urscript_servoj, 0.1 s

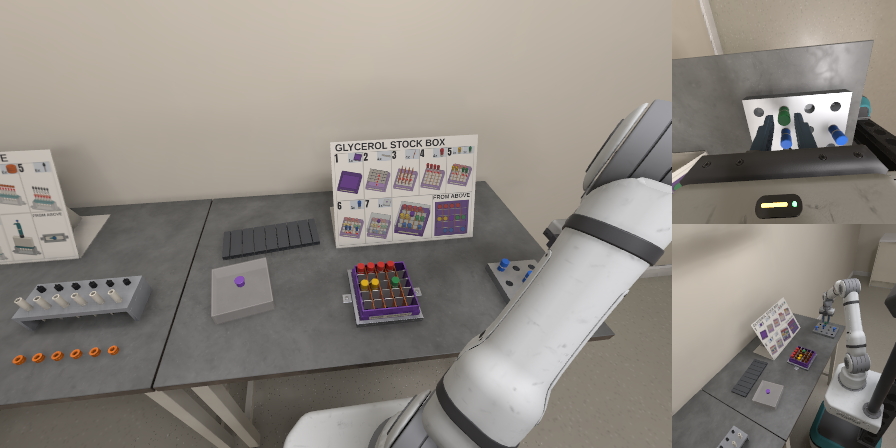R joints 54 31 98 0 51 37, 384 -443 867, 0 1 -100, -100 1 0, 29. Torso joints 402. Base. Camera 6 139 1439, 73 -9 -68, -12 -99 0
servoj([0.9409, 0.5434, 1.7103, 0.0042, 0.8961, 0.6402])
rq_move(188)
set_torso([0.402])
set_base([0.000, 0.000, 0.0000])

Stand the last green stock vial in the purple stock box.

servoj([0.9408, 0.5564, 1.7173, 0.0043, 0.8759, 0.6401])
rq_move(223)
